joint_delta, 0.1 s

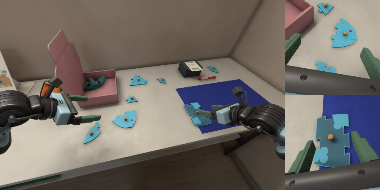R joints 46 63 -28 123 -132 53 24, 530 -303 73, 67 28 -69, 38 -93 -1, 67. L joints 52 57 -23 130 -111 61 -1, 486 205 145, 50 -58 -64, -76 -65 -1, 110. Torso joints 385. Base. Head 0 46. Camera 203 0 509, 70 0 -72, 0 -100 0

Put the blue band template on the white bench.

R517445473461460504485468 L500500500501500500500500
